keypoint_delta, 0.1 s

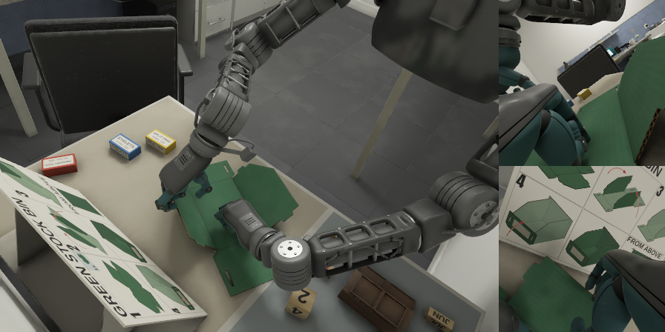R -54 621 464, 7 100 4, -83 8 -55, 27, tips 16 16 107, 17 74 105, 6 44 74, -10 40 66. L 43 691 477, -33 85 41, 53 53 -67, 0, tips 21 -44 81, 17 -48 125, 6 -43 74, -10 -40 66. Base. Camera 1503, 9 72 68, 99 -13 0

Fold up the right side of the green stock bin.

R523495511500500501507500506t500500499i500494500m500500500r500500500 L504509501504504495499500501t500500500i501507498m500500500r500500500 B500500500
